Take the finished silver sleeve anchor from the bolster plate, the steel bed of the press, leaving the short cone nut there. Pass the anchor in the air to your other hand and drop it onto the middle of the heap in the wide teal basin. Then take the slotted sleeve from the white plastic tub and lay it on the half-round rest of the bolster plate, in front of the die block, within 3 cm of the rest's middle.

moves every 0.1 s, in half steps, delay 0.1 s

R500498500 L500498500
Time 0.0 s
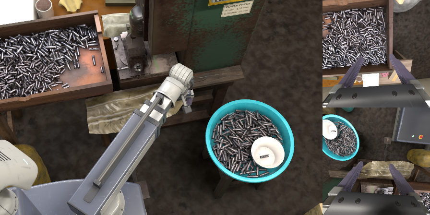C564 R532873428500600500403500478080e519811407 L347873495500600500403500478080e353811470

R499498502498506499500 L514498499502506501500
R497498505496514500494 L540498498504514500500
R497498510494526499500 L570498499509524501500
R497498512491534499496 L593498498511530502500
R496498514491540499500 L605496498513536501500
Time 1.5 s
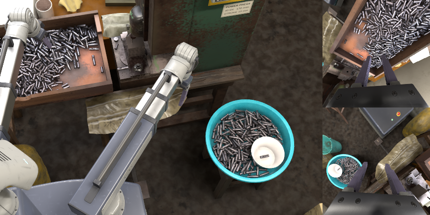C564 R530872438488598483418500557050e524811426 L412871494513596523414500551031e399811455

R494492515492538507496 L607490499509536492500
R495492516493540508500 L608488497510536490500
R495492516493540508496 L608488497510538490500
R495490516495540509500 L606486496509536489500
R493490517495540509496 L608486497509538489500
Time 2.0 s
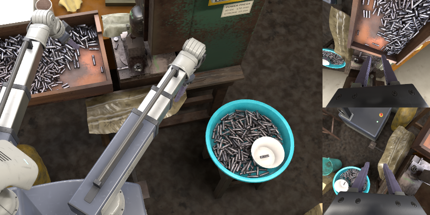C564 R529871442476596483442500581042e530811431 L439869493528593525434500575031e415811453

R493490517495540509500 L609486496507538488500
R493490517497540510496 L608484497507536488500
R494490518497540510500 L608484497505536487500
R495490516497540510500 L606484496505536487500
R494490515498536508500 L597484496504534489500
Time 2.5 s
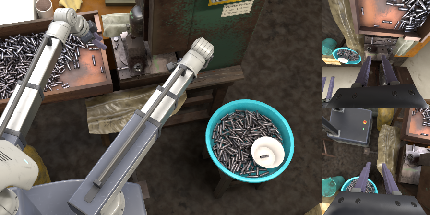C564 R528869446464593490473500596034e536811432 L466866493544588518461500592031e430811457

R496490511500530507500 L581486496504528489500
R496492507500520504500 L552488498502518492500
R496494502501508503497
R497496501500502500497
R498496499500500500497
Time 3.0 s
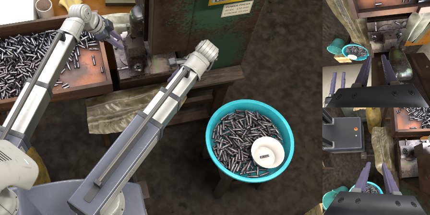C564 R527868448458591496492500600034e539811430 L481864492552585512478500597031e440811461

hold
R498498499500500500497
L498498499
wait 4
R497498498
hold
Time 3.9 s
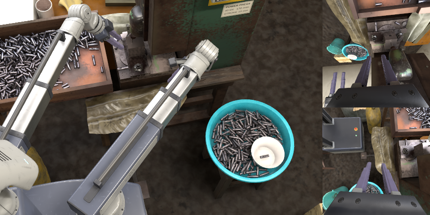C564 R527868448458591496492500600031e539811430 L481864492552585512477500597031e440811461

L497496498
hold
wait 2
L498498499
R498504499e500508500 L498504499e501508503
R498516499e500518500 L498516499e501518503
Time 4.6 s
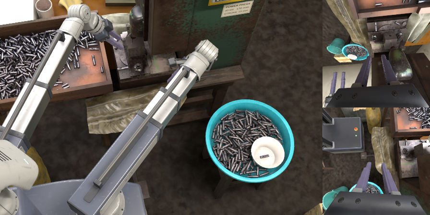C564 R527868448458591496492500600031e538811430 L481864492552585512477500597031e440811461

R498530499e500532500 L498530499e499532502
R498542499e498542499 L498542499e501542503
R498552499e494548499 L498552499e505548503
R498558499e492548498 L498558499e507548504
R498558499e494548499 L500558500e507548504
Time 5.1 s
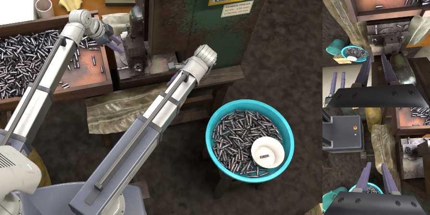C564 R527876448458591496492500600031e538819430 L481872492551585512477500597031e440819461

R498556499e496548500 L498556499e504548505
R498554499e498548499 L498554499e501548503
R498556499e498548499 L497554501e501548503
R498554499e498548499 L497552501e501548503
R498556499e498548499 L498554499e501548503
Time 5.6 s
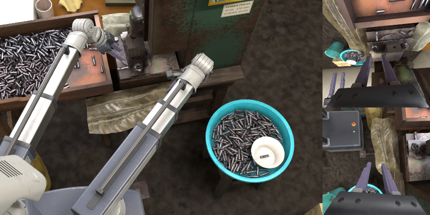C564 R527889448459591497492500600031e538831430 L481885492550586512477500597031e441831461

R498556499e498548499 L498554499e502548501
R498556499e498548499 L498554499e502548501
R498554499e500548500 L498554499e501548503
R498554499e500548500 L498552499e502548501
R500552500e500548500 L498552499e499548502
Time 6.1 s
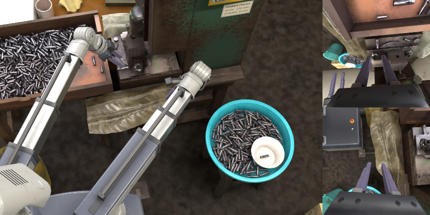C564 R527901448459591496492500600031e538844430 L481898492550586512477500597031e441844461

R500546500e504548500 L498544499e496548500
R498534499e506540501 L498532499e494540499
R498516499e503522499 L498516499e497522501
R498502499
hold
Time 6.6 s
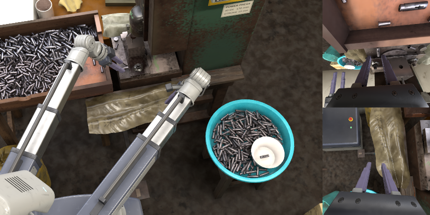C564 R527911448458591496492500600031e538854430 L481907492552585512477500597031e440854461

hold
hold
L494506503499500506500
L487514506496500514500
L486520508495500520500
L488522505494500522500
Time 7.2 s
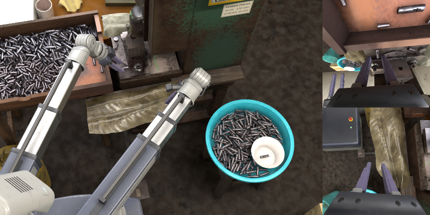C564 R527911448458591496492500600031e539854430 L480909493548587511477500597031e441854462

L493520500495500525500
L496518500495500525500
L498512499495500520500
L498508499495500516500
L497502498
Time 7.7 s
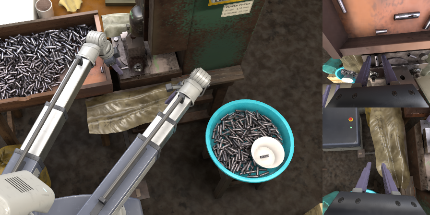C564 R527911448458591496492500600031e539854430 L478914494530595507477500597031e450854466

hold
L498498499500500500469
hold
hold
hold
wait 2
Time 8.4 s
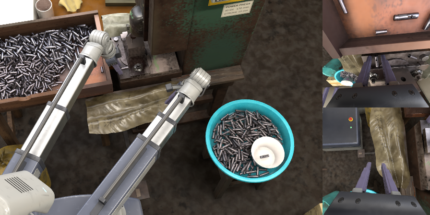C564 R527911448458591496492500600031e539854430 L478914493526596506477500597024e452854466

hold
L500498500
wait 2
R492494502501502503500 L500494500502502492500
R485490503500506507500 L500486500504502481500
R476486505498510511500 L500476500507500472500
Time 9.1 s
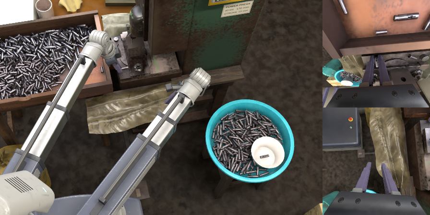C564 R526911448457590497492500600031e538854430 L478914493528596506478500597011e451854466

R474484506499512513500 L502468497507500467500
R471482506501514514500 L507462488508502466500
R471480506501514514500 L511460474507506467500
R471480506501514514500 L517466443504514472500
R473480507501514514500 L526474416502522480500
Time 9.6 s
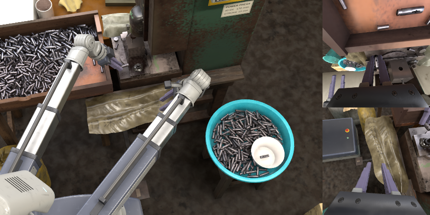C564 R520907450447585501503500600031e538854428 L479907491552585511480500598011e439854461

R471478506501514514500 L537482399501530487500
R470478508501514514497 L543486398501532491500
R470478508503514515497 L547488402500534493500
R473478507503514515500 L547490410499536495500
R476480505502512513500 L546492425499532495500
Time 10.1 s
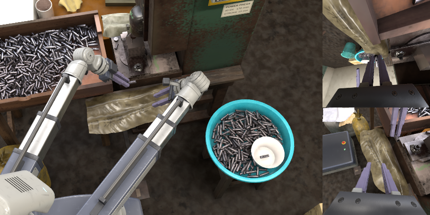C564 R513903452438578509515500599031e537854426 L488903468562578498503500600011e440854446

R481484505501508510500 L536492442499524497500
R487488502501504505500 L519494467499514497500
L505496487
hold
hold
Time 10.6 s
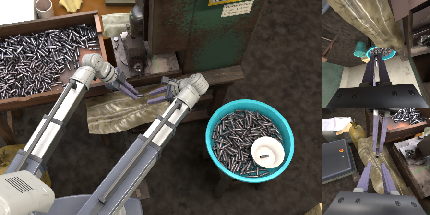C564 R509900453433573514521500598028e536854424 L496902456563576486521500598011e446854442

R479498504
R458498508
R448498509
R453498510 L498498499
R471498506
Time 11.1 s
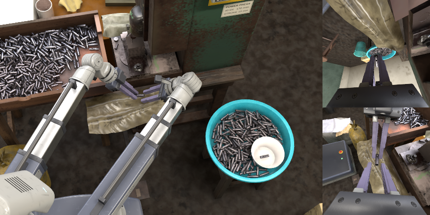C564 R502900455433573514521500598028e531854425 L496902456563576486521500598011e446854442

hold
hold
R500498500500500500472
hold
hold
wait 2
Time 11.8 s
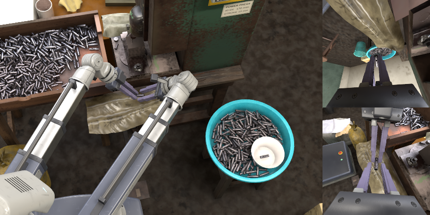C564 R500900455433573514521500598025e528854425 L496902456563576486521500598011e446854442

hold
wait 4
L498498499500500500518
hold
hold
hold
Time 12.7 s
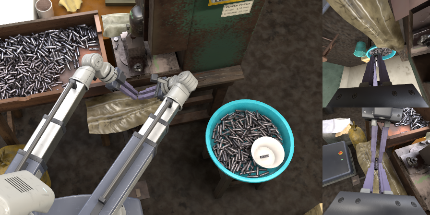C564 R500900455433573514521500598010e528854425 L496902456563576486521500598011e446854442

hold
hold
R512498495 L487496502
R537498491 L466494506499500497500
R568498486500504500500 L441490503499498495503
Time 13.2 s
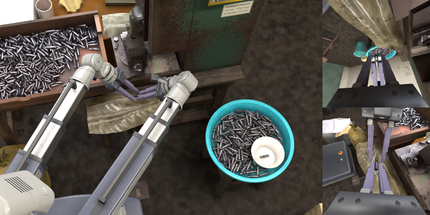C564 R500900455433573514521500598010e529854425 L495902456563576486521500598029e446854442

R592498484500512500500 L422486492499496490500
R606498485500520500500 L415482476500494488500
R612498486500526500500 L414480462498492487500
R614498487501530498500 L417478452498490487500
R611498488501532498500 L421478450498490487500
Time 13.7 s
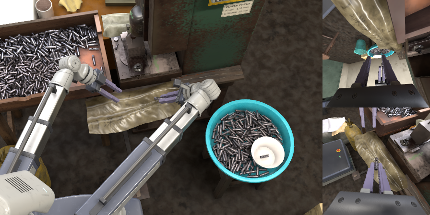C564 R523900452435573522533500595010e547854419 L477899453569571488517500599032e426854436

R613498489499534497500 L422478448498490487500
R614498490498536499500 L423478446498490487500
R614498490500536500500 L424478444498488487500
R614498490500536500500 L422476443498488487500
R614500490501536498500 L425476445498488487500
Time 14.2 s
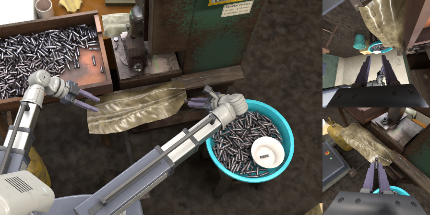C564 R552900449444573540559500581010e567854408 L458894440577563494507500600032e405854419

R614500490499538497500 L425476445501490487500
R614498490500538500500 L425476445501490487500
R614498490500538500500 L423476446500490488500
R617498489500538500500 L429478450500490488500
R614498490501536498500 L443482458501492491500
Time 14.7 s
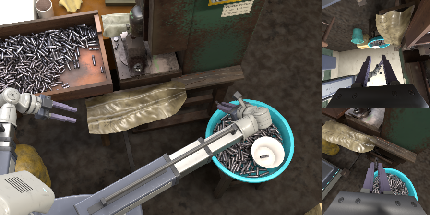C564 R582900446460573556582500558010e585854399 L439888426584554502498500600032e387854400

R616498491501536498500 L461488471500494493500
R617500489500538500500 L480494486
R609500491500536500500
R590498492498530499500
R559496495499520497500 L499498502
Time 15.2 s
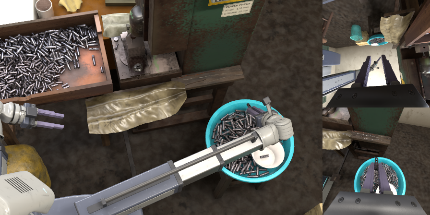C564 R611900443479573565596501529010e601854392 L430885420587550506493500600032e379854391

R528496495
hold
R497498501500500500500
hold
hold
R497502501 L498504499
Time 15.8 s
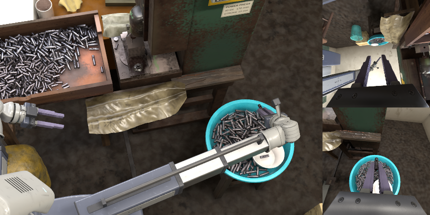C564 R619900442486573567598500521010e605854391 L430885420586550506493500600032e379854391

R498510499e500514500 L498512499e500514500
R498520499e500524500 L498522499e500524500
R498530499e500534500 L497532501e500534500
R499540502e499542502 L497542501e500542500
R499550502e500546504 L499550502e502546501
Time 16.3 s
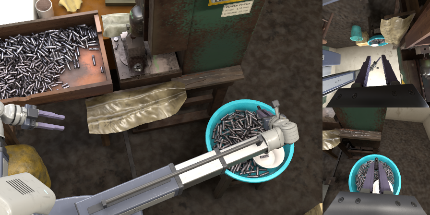C564 R619904442486573567598500521010e605858391 L430889420587550506493500600032e379858391

R499558502e499548506 L500558500e504548500
R498558499e499548506 L498560499e504548500
R498554499e498548503 L498556499e503548499
R498550499e500548500 L497552501e500548500
R498552499e499548502 L499554502e502548501
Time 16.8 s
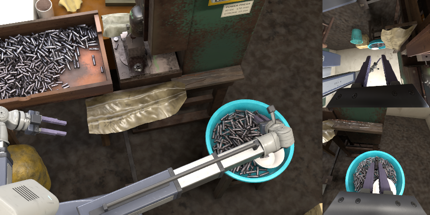C564 R619917442486574565598500521010e604870392 L430903420586551506493500600032e380870391

R498552499e499548502 L498554499e500548500
R500552500e499548502 L498552499e501548498
R499552502e501548503 L498552499e500548500
R500552500e499548502 L499552502e500548500
R498552499e499548502 L500552500e500548500
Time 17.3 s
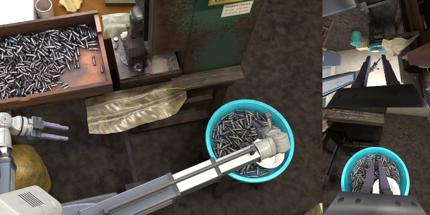C564 R619930442486574565598500521010e605883392 L430915420586551506493500600032e380883391

R498550499e500548500 L498552499e500548500
R497554501e499548502 L498554499e501548498
R498552499e499548502 L497554501e500548500
R500554500e499548502 L499554502e502548501
R500550500e500548500 L498550499e500548500
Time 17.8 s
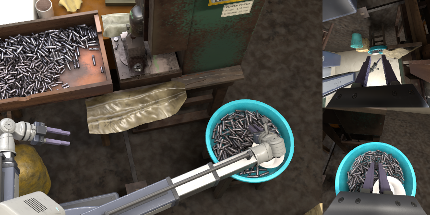C564 R619942442486574565598500521010e604895392 L430928420586551506493500600032e380895391

R499552502e499548502 L498552499e500548500
R498552499e499548502 L498554499e500548500
R498552499e500548500 L499552502e502548501
R498550499e500548500 L499552502e500548500
R500548500e500548500 L498548499e500548500
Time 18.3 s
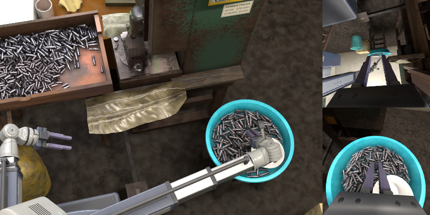C564 R619955442486574565598500521010e604908392 L430940420586551506493500600032e380908391

R500540500e502548497 L498540499e498548499
R500532500e500538496 L498532499e498538499
R498518499e499524497 L499520502e500524500
R497506501
hold
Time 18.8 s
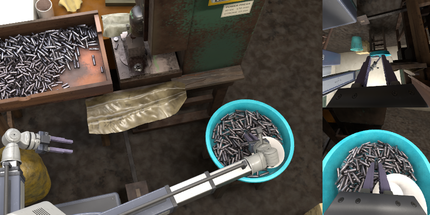C564 R619964442486573567598500521010e605918391 L430949420587550506493500600032e379918391

hold
L498500499
hold
hold
R500498500500500500510
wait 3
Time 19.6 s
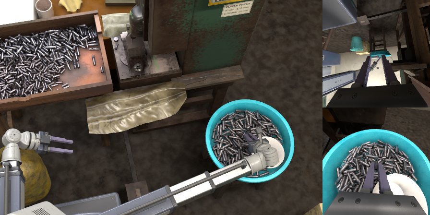C564 R619964442486573567598500521011e605918391 L430950420586550506493500600032e379918391

hold
hold
R498490499504500500500
R498478499512500503500
R511468488519500504514
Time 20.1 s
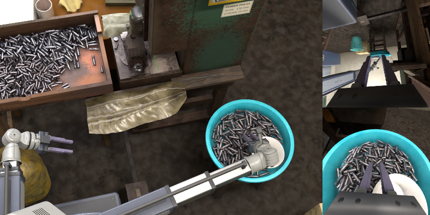C564 R619964442486573567598500521020e605918391 L430950420586550506493500600032e379918391

R540468467519500504500
R566476446514500504526
R578486432
R576496433500500500524
R565498443
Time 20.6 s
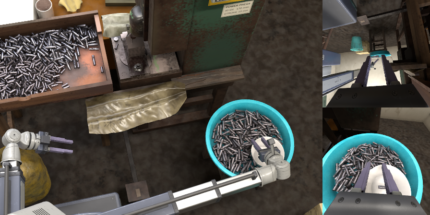C564 R630959433484564575598500521038e616919378 L430950420587550506493500600032e379919391

R546498460
R521498480
hold
hold
hold
hold
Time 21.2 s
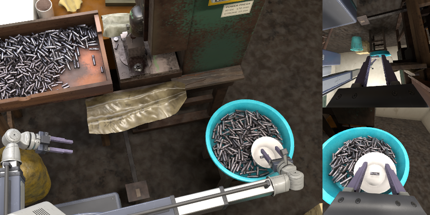C564 R640959424484564575598500521053e625919371 L430950420587550506493500600032e379919391

R499496502
hold
hold
R499496502
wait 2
R500510500492500498500
R500524500484500495500
R498538499473498494500
R498544499467498493500
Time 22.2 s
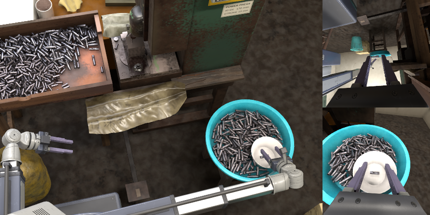C564 R640961425485568572598500521053e625919374 L430950420587550506493500600032e379919391

R499546497466498492500
R499542497466500492500
R499538497464500491500
R498534499464500491500
R498530499464500491500
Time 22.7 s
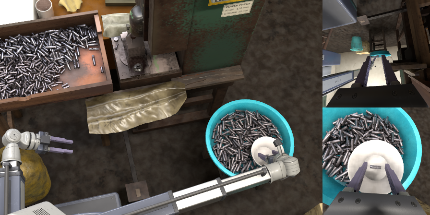C564 R640973424489586550598500522053e623919385 L430950420587550506493500600032e379919391

R499524497466500492500
R501518498469500494500
R500512500475500495500
R500504500486500496500
R498498499
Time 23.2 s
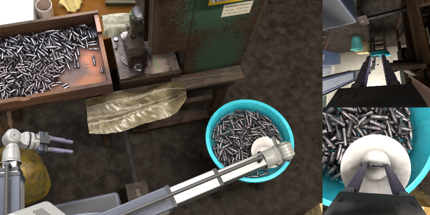C564 R640979424494597525598500522053e620919398 L430950420587550506493500600032e379919391

hold
R498496499500500500460
R498496499500500500460
R500496500500500500460
hold
R499496502500500500460
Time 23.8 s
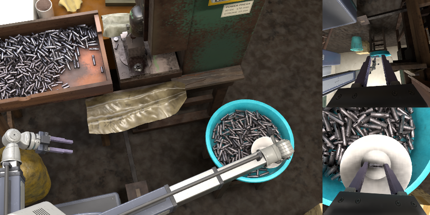C564 R640980424495597523598500522044e620919399 L430950420587550506493500600032e379919391

R497496501500500500460
hold
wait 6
R500490500e499494502 L500494500e500494500
R500482500e499486502 L500484500e500486500
R500472500e499476502 L500474500e500476500
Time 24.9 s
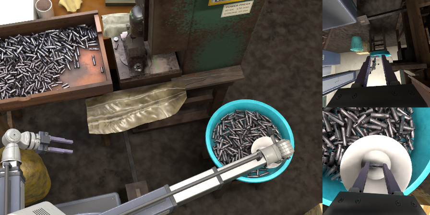C564 R640979424495597523598500522039e620918400 L430949420587550506493500600032e379918391

R498464499e499466502 L498466499e500466500
R498454499e498460499 L498456499e498460499
R498446499e499454497 L497448501e497454501
R500436500e500452496 L497440501e497452501
R500436500e500452496 L500440500e497452501
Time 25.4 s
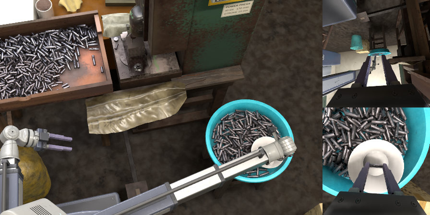C564 R640971424495597523598500522039e620909399 L430940420587549506493500600032e379909391

R500436500e499452497 L500442500e498452499
R497438501e500452500 L500446500e500452500
R497436501e498452499 L497444501e498452499
R497436501e500452500 L498444499e498452499
R500436500e500452500 L498444499e500452500
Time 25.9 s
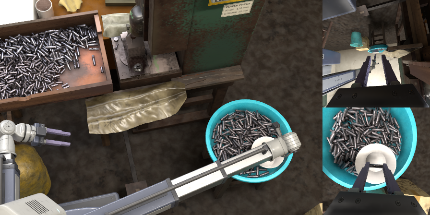C564 R640958424494597524598500522039e620897399 L430927420587548506493500600032e379897391

R500438500e500452500 L500446500e500452500
R500438500e500452500 L499446502e500452500
R498438499e500452500 L497446501e500452500
R498438499e499452502 L498446499e500452500
R498438499e499452502 L498446499e500452500
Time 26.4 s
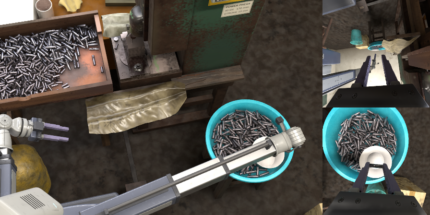C564 R640945424494597524598500522039e620885399 L430915420587548506493500600032e379885391

R499436502e500452500 L500444500e500452500
R499438502e499452502 L497446501e500452500
R500438500e500452500 L497446501e500452500
R498436499e498452499 L497444501e500452500
R498438499e498452499 L500446500e500452500
